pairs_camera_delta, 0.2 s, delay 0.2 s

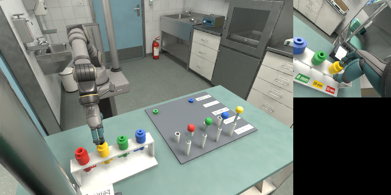R -155 131 542, 8 81 58, 19 56 -81, 33, tips 12 16 104, 18 62 105, 3 61 105. Base. Camera 595, -3 -82 -58

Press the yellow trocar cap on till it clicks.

position x=+1 y=+16 z=+14 rotation rx=+0.2 ry=-0.1 rz=+0.0 grip=+1 thumb thumb_x=-1 thumb_y=+0 thumb_z=+0 index index_x=+0 index_y=-1 index_z=+0 middle middle_x=+0 middle_y=+1 middle_z=+1 | base forward=+0 left=+0 turn_left=+0.0
